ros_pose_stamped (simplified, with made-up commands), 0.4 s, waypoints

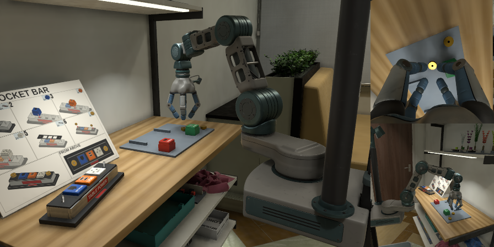R 596 -171 81, 0 0 -100, -55 84 0, 38, tips 0 -29 158, 28 0 157, 0 28 157, -28 0 157. Base. Camera -159 871 392, 56 -78 -26, -82 -58 -2
pose: {position: {x: 0.5961, y: -0.1710, z: 0.0813}, orientation: {x: -0.286, y: 0.958, z: 0.001, w: 0.000}}
gripper: {position: 0.0378}
thumb: {thumb_x: 0.0000, thumb_y: -0.0286, thumb_z: 0.1575}
index: {index_x: 0.0281, index_y: 0.0000, index_z: 0.1569}
middle: {middle_x: 0.0000, middle_y: 0.0282, middle_z: 0.1572}
ring: {ring_x: -0.0281, ring_y: 0.0000, ring_z: 0.1572}
base: {forward: 0.0000, left: 0.0000, turn_left: 0.000}

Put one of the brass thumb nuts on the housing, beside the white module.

pose: {position: {x: 0.5955, y: -0.1699, z: 0.0269}, orientation: {x: -0.286, y: 0.958, z: 0.001, w: 0.000}}
gripper: {position: 0.0382}
thumb: {thumb_x: 0.0000, thumb_y: -0.0288, thumb_z: 0.1571}
index: {index_x: 0.0285, index_y: 0.0000, index_z: 0.1571}
middle: {middle_x: 0.0000, middle_y: 0.0284, middle_z: 0.1573}
ring: {ring_x: -0.0287, ring_y: 0.0000, ring_z: 0.1573}
base: {forward: 0.0002, left: 0.0000, turn_left: 0.000}
